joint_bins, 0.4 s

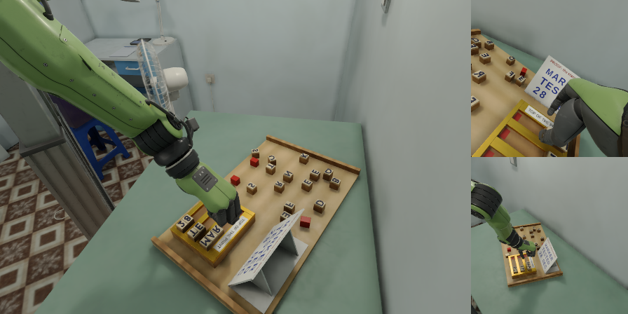R joints -60 70 92 -36 130, 183 -586 905, 3 5 -100, 39 -92 -4, 18, tips 15 24 124, 15 70 126, 7 44 74, -10 41 65. Torso joints 893. Base. Camera 46 -919 1361, 37 67 -64, 84 -54 -8

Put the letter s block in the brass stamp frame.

181 93 155 88 18 48 128 128 128 128 128 128 128 128 129 128 128 128 128 128 128 128
